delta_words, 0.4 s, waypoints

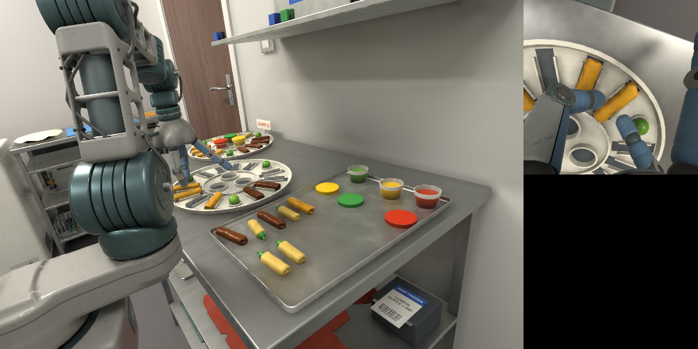R -246 272 736, 0 100 0, -10 0 100, 26, tips 0 -22 157, 118 0 144, 0 23 157, -120 0 142. Base. Camera 320, -5 37 93, 99 14 0

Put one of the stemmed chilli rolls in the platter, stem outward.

R right 56 up 15 near 71 cw 14 open 1t500500499i506500495m500500500r496500497 B500500500
